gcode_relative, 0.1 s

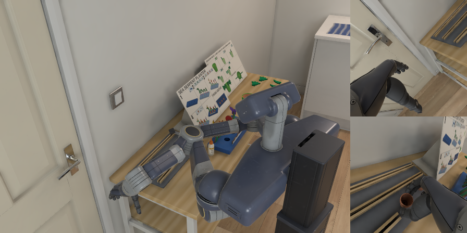R 610 -120 809, 24 24 -94, 70 -71 0, 40, tips 15 19 124, 23 74 126, 7 74 125, -10 40 66, -21 39 59. L 398 340 950, 0 0 -100, -100 0 0, 96, tips 15 12 123, 21 -106 124, 4 -106 125, -13 -107 122, -28 -104 102. Base. Camera -373 765 1891, 63 -55 -55, -69 -72 -5

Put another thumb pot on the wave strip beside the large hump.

T1 G91 G1 X0.0 Y0.0 Z0.0 A0.0 B0.0 C0.0 S32.1
T1 M100 (thumb) 0.0 1.1 0.0
T1 M100 (index) 0.0 -1.6 0.0
T1 M100 (middle) 0.0 -1.5 0.0
